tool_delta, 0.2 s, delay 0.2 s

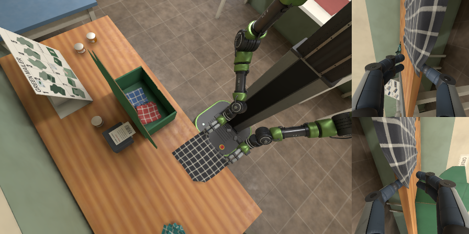R 286 917 225, -78 21 -58, -17 -98 -12, 23, tips 0 -20 145, 12 20 147, -12 20 147. L 407 918 65, -78 21 -59, 17 98 13, 24, tips 0 20 145, 12 -20 147, -12 -20 147. Base. Camera 934, 11 94 32, 99 -12 0

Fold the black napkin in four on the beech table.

R499495496500500500490t500505500i500494500m500495500 L500505497500500500489t500494500i500507500m500506499 B500500500
